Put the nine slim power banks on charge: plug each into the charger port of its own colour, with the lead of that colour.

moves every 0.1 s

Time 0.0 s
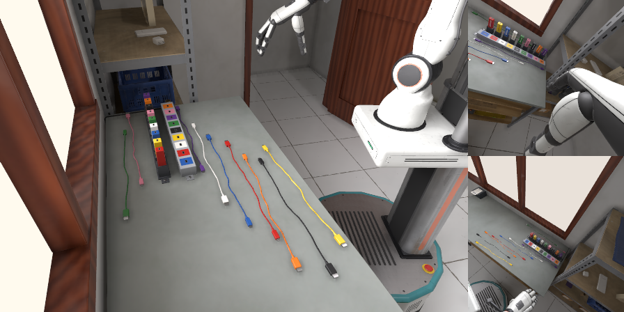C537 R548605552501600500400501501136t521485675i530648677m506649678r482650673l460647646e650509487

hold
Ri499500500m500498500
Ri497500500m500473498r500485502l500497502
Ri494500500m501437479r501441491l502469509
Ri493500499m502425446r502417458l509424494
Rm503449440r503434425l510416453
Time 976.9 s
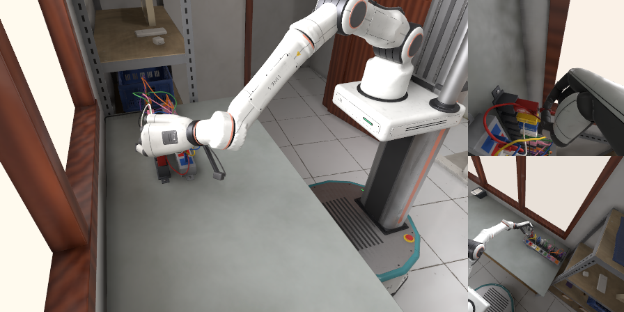C537 R444635443465549580407491465000t524554654i526577657m509564589r486561580l469559572e567547459

hold
R502505503498500501500t505521490i504479487
R502505504497500502500t506523488i505477485
R501505504496500502500i505477484
R500505503496500502500t506523487
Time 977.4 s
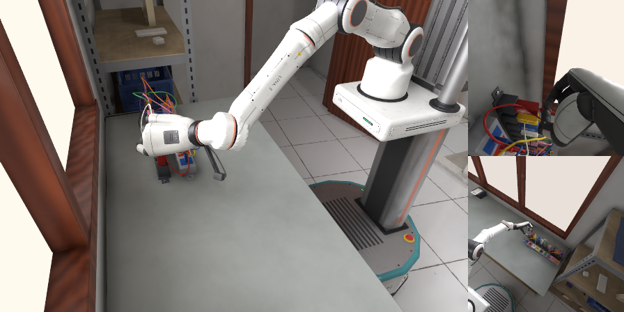C537 R444635443464551578407487465000t524554654i526578657m509564589r486561580l469559572e567546459

R501506504495500502500i505476484
R502506504495500502500
hold
hold
hold
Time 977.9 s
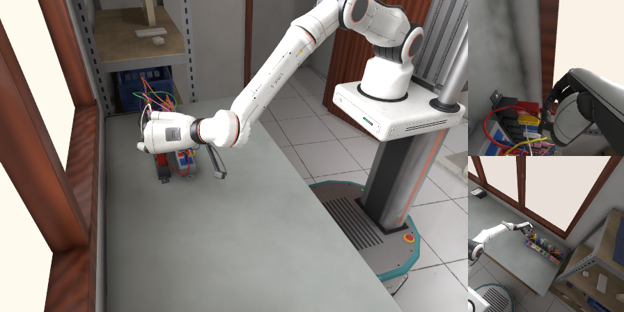C537 R444635443462554575408483466000t524554654i526578657m509564589r486561580l469559572e568544460

R500507502501501499500
R500507502502501498500
R501508502502500498500
R501508503502500499500
R501509503
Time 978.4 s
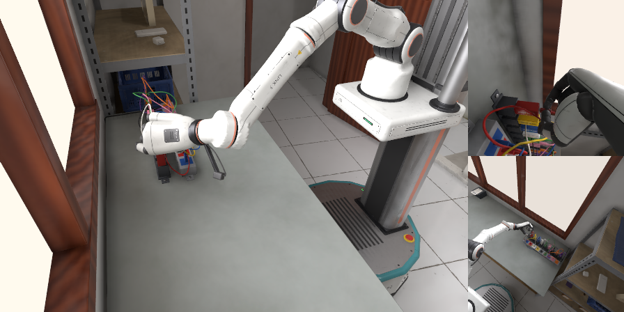C537 R444635443463553577407485466000t524554654i526578657m509564589r486561580l469559572e567545460

R502509503500500500500
hold
hold
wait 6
Rt508523488
hold
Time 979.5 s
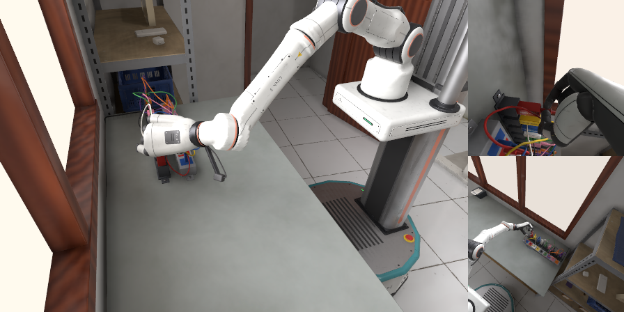C537 R444636443463553577407485466000t524554654i527577657m509564589r486561580l469559572e567546459

hold
R500503503t506521489i504478485
R500501502t503510496i502490494
R501500502500500500500t499500500i499500500
R501499501t499499500i499501500
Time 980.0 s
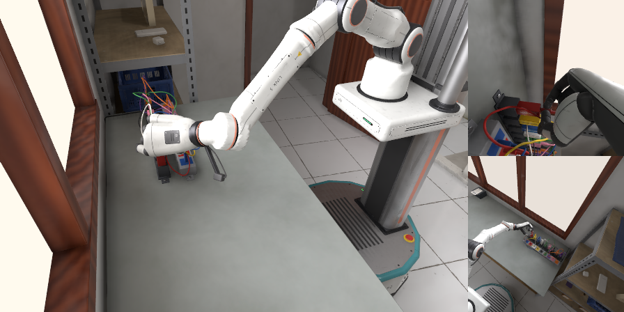C537 R444636442463553577407485466000t523553654i526578657m509564589r486561580l469559572e568546459

R501498500t500498500i500502500
R501498499t501498500i500502500
R502498498t501496500i500504500
R503498496t500496500
R503497495t500498500i500504500m500499502r500499502l500499502
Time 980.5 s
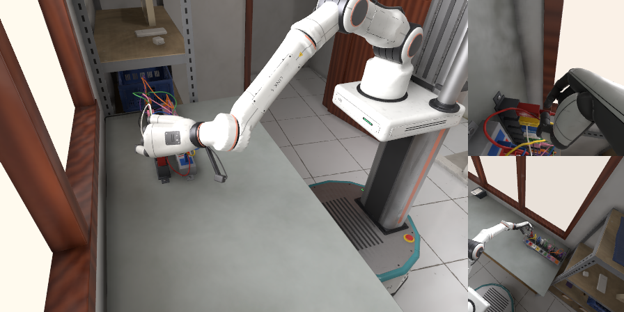C537 R445636441463553577407485466003t524549654i526583657m509564589r486561580l469559572e568546459

R504495494m500499508r500498506
R508486487500499500500t500494500i498507499m500497510r500498505l501498507
R514476479499498501500t500498500i499502499m500499510r500498509l501499504
R523469477499497501500t500494501i499506500m500500507l502497505
R531467482500496500500t500491500i499509500m500500503r500499506l501498504
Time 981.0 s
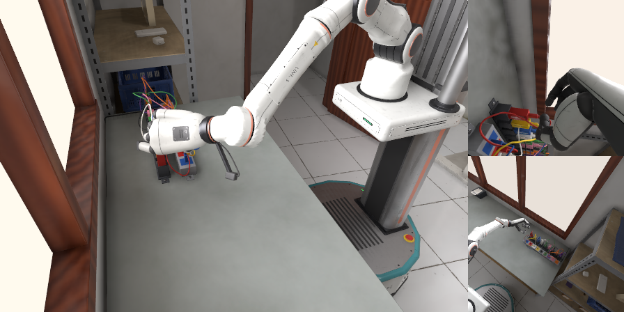C537 R452625431459553575409484462012t524543655i525591657m509561603r486557591l470555580e573540457

R538469491500495500500t500491501m500501503l501498504
R543474500500494499500t501500500i500499500r500500502
R544479512501494499500t500498500i500502500l500500502
R543483523501494499500t499496500i499504500
R540490533501494499500i499505500l500501501
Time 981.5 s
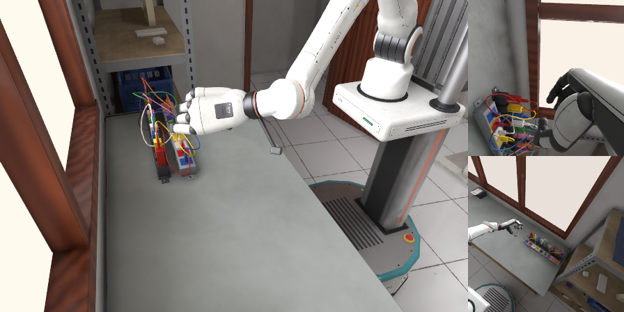C537 R475613434449552569415483450024t524535655i524599656m509562605r486557593l470555584e589517465

R535494540500494499500l501501501
R532498545500494499500
R529498548500494499500
R522500551500494499500
R515501553500494499500
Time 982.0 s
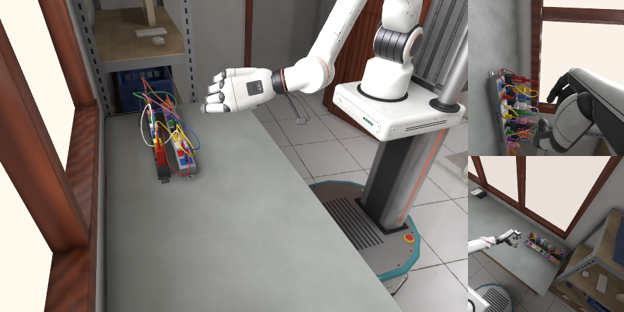C537 R489612458440552561423483438027t523533655i523600657m509562605r486557594l470555584e602501482

R507503555501495499500
R501503554501496499500
R497504553501496499500
R496503548501496500500
R497502535500497500500
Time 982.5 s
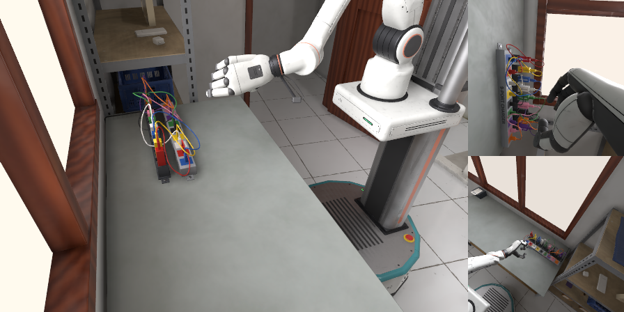C537 R488614484435552555429485431027t523533655i523600657m509562605r486557594l470555584e607496496

R498501519
R499500508500500500500
hold
R501499501
hold
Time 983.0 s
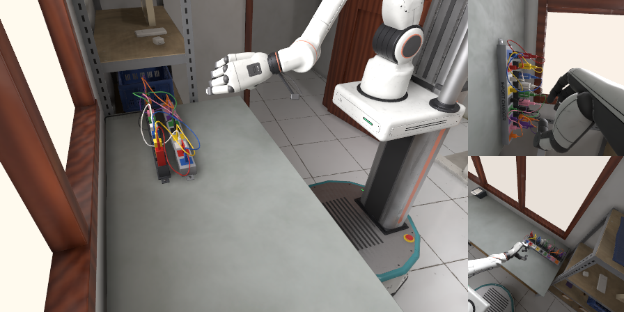C537 R488614487435553555429485431027t523533655i523600657m509562605r486557594l470555584e607496499

hold
hold
hold
hold
hold
